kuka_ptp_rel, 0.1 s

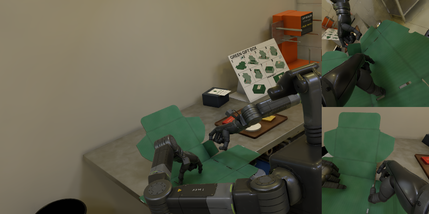R joints 113 43 -110 106 58 -39 103, 589 -75 65, 8 57 -82, 99 -14 0, 30, tips 16 16 107, 16 79 108, 6 44 75, -10 40 66, -22 39 60. L joints 89 36 -77 82 105 -65 -54, 568 96 15, 14 -1 -99, 4 100 0, 61, tips 15 5 124, 15 -98 124, 6 -44 74, -10 -40 66, -21 -39 59. Torso joints 180. Base. Camera -532 926 914, 77 -51 -38, -60 -79 -14

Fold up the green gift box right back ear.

R: PTP_REL {A1 -0.74, A2 -1.48, A3 0.19, A4 -0.51, A5 -1.36, A6 -0.98, A7 2.26}
R: GRIP(30.4)
L: PTP_REL {A1 -0.43, A2 -0.15, A3 -0.12, A4 -0.34, A5 -0.02, A6 0.20, A7 -0.34}
L: GRIP(46.2)
SET_torso({t1 2.6})
